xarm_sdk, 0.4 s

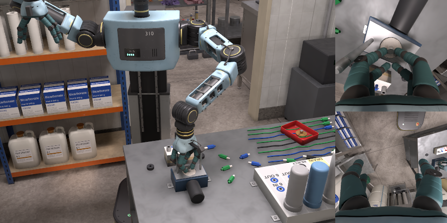R 362 -331 490, 0 0 -100, 0 100 0, 112, tips 19 -66 131, 19 66 131, -19 66 131, -19 -66 131. L 544 181 70, 0 1 -100, 65 -76 0, 13, tips 18 14 131, 19 -15 131, -19 -9 128, -19 9 128. Base. Camera 1599 171 908, -86 -4 -50, -3 100 -2
right.set_servo_cartesian([362.5, -331.0, 489.5, 180.0, -0.1, 180.0])
right.set_gripper_position(850)
right.move_thumb(18.6, -65.9, 131.1)
right.move_index(18.6, 65.7, 131.2)
right.move_middle(-18.6, 65.7, 131.2)
right.move_ring(-18.6, -65.7, 131.2)
left.set_servo_cartesian([544.3, 180.8, 69.7, -179.7, -0.3, 40.6])
left.set_gripper_position(100)
left.move_thumb(18.5, 14.0, 130.9)
left.move_index(18.6, -15.3, 131.1)
left.move_middle(-18.6, -8.9, 128.5)
left.move_ring(-18.6, 9.2, 128.4)
base.move(0.0, 0.0, 0.0)

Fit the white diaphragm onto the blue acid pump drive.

right.set_servo_cartesian([362.9, -330.8, 489.5, 180.0, 0.0, 180.0])
left.set_servo_cartesian([544.2, 180.7, 68.7, -179.7, -0.2, 40.6])
left.set_gripper_position(241)
left.move_thumb(18.5, 24.0, 130.7)
left.move_index(18.6, -23.3, 131.1)
left.move_middle(-18.6, -19.2, 130.7)
left.move_ring(-18.6, 19.3, 130.7)
